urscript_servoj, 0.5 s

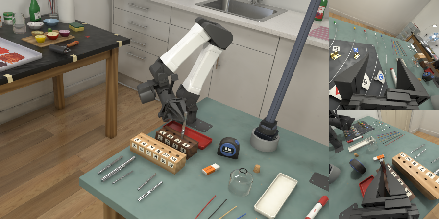R joints -36 -21 157 61 24 70, 236 -214 121, 43 81 -39, 89 -46 2, 9. L joints -70 6 144 70 20 71, 276 382 121, 80 -53 -27, -43 -83 37, 75. Camera 1109 303 736, -71 -49 -50, -61 79 9
servoj([-0.6204, -0.3752, 2.7396, 1.0708, 0.4209, 1.2253]) # right
rq_move(226) # right
servoj([-1.2171, 0.1114, 2.5088, 1.2133, 0.3578, 1.2426]) # left
rq_move(0) # left

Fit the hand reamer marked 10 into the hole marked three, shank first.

servoj([-0.6208, -0.3521, 2.7474, 1.0489, 0.4193, 1.2225]) # right
rq_move(255) # right
